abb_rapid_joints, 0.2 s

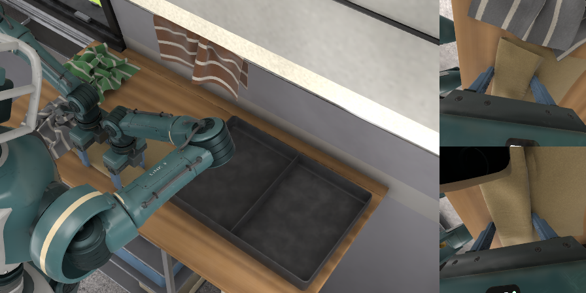R joints 96 13 -115 108 88 -65 5, 357 -9 18, 0 0 -100, 100 -1 0, 77. L joints 102 31 -123 119 85 -62 -4, 360 110 19, 1 0 -100, 100 -1 1, 77. Torso joints 380. Base. Camera -255 -763 1290, 51 38 -78, 60 -80 0
T_ROB_R: MoveAbsJ [96.4,13.5,-115.3,108.5,88.1,-65.3,4.8], vmax, fine, tool0;
T_ROB_R: g_MoveTo 76.9;
T_ROB_L: MoveAbsJ [101.5,30.7,-122.7,119.0,85.2,-61.8,-3.6], vmax, fine, tool0;
T_ROB_L: g_MoveTo 77.1;
Set_torso [380.0];
Set_base [0.0,0.0,0.0];

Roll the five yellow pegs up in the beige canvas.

T_ROB_R: MoveAbsJ [96.4,13.5,-115.3,109.4,87.8,-65.3,5.7], vmax, fine, tool0;
T_ROB_R: g_MoveTo 70.9;
T_ROB_L: MoveAbsJ [101.9,30.7,-123.1,119.8,85.0,-61.5,-3.0], vmax, fine, tool0;
T_ROB_L: g_MoveTo 71.1;
Set_base [-0.1,0.0,0.0];
